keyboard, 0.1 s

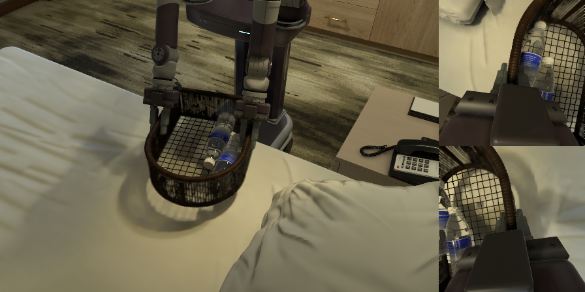R -195 766 897, -13 84 -53, -97 0 25, 22. L 73 765 828, -13 84 -53, -97 0 24, 22. Camera 912, -1 68 73, 100 1 0

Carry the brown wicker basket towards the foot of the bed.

R> a16 w10 e1 x22 L> a17 w7 e1 x10
